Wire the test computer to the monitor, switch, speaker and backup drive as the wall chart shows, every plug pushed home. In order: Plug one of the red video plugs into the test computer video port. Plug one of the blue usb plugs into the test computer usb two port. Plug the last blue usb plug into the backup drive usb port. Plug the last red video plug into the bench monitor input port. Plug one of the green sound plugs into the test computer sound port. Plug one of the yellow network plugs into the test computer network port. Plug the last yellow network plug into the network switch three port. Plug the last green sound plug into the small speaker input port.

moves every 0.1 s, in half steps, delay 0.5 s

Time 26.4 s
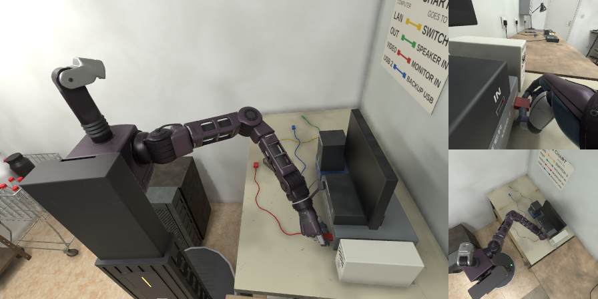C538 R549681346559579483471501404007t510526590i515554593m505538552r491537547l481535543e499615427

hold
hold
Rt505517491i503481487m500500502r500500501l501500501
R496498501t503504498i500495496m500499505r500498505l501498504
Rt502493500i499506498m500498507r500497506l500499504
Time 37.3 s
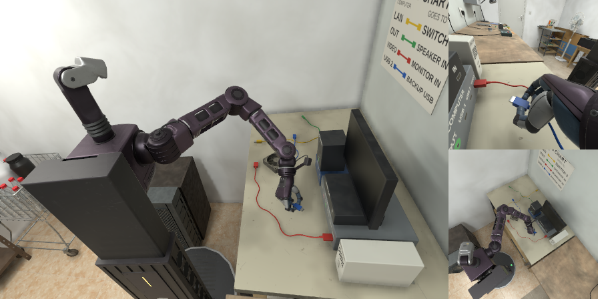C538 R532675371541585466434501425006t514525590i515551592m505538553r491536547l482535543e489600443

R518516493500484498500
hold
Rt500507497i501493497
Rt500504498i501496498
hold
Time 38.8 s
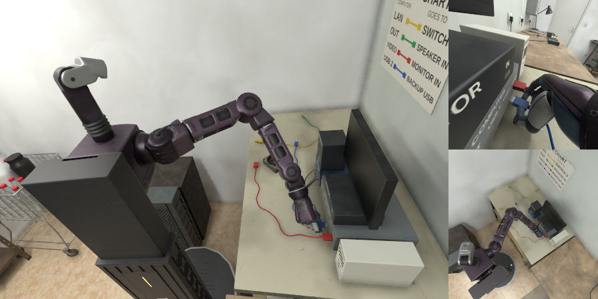C538 R546681357548587487477498403006t515525590i516551592m505538553r491536547l481535543e499601428

R501498496500482500500
R502500492500482500500
R503500493500484500500
Ri500495498r500500501
R500500498500496500500t500506497i501494497
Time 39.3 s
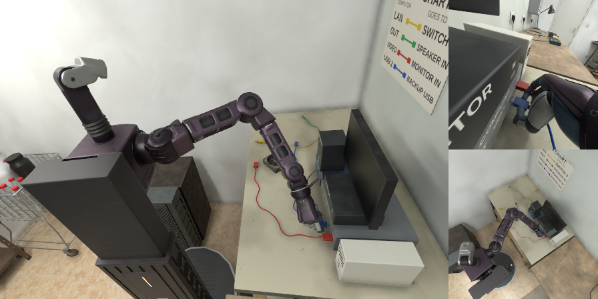C538 R548681357547588488478499402006t514525590i516551592m505538553r491536547l481535543e500600426

Rt500507497i501493497
R500500498t500508496i501492496r500500499
R500500498500500498500t500510495i501491495
R500500500501506494500t502517491i504484490m500500501r500499500
R500500500500512488500t503523486i505479485
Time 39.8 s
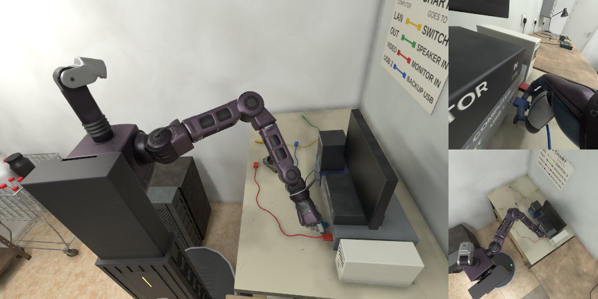C538 R548681357548588494491499400006t514525590i515551592m505538553r491536547l481535543e501599424

R500502502501516482500i505479484
R500502502501516482500t504524485i505478484m500500499r500501499
R502500502502512488500
R506500501501506494500i505477483l500500499
R510500500
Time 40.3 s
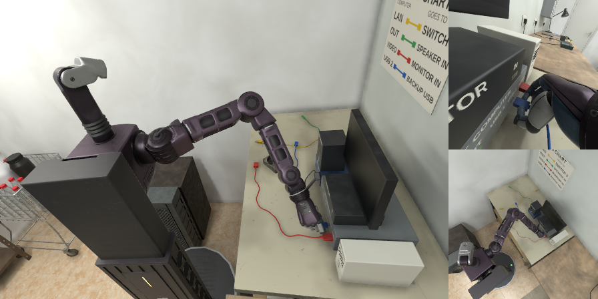C538 R548681356549587494490499400006t514525590i515550592m505538553r491536547l481535543e501599424

R514500501
R516500501
R516500501
R518500501
R520502502
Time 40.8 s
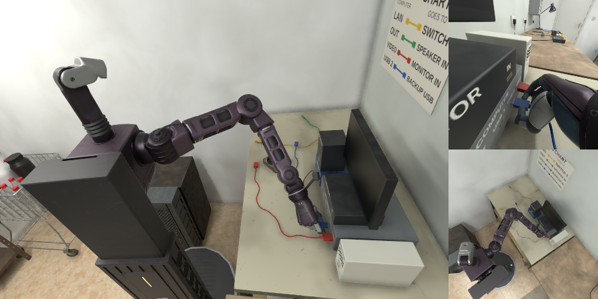C538 R548681356557581489479501402005t512526590i515551592m505538553r492536547l481535543e499604428

hold
R514500503
hold
hold
R504502503
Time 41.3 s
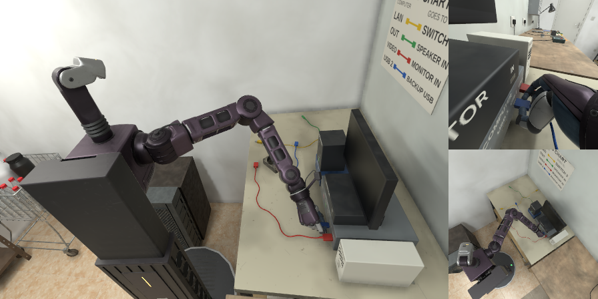C538 R550681356557581488479501402005t511527590i515551593m505538553r492536547l481535543e500604427

R496502501
R496500501
R496500501
hold
hold
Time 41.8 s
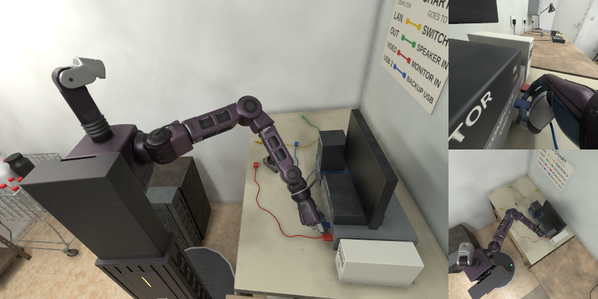C538 R550681356557581488479501402005t511527590i515551593m505538553r492536547l481535543e500604427

R497500504t503513493i502487492
R497500506t499500500i500499500
R498500508t500498500i500502500
R496496509t499495500i500504500
R489480512t500490500i499510499m500499502r500500501l500500501
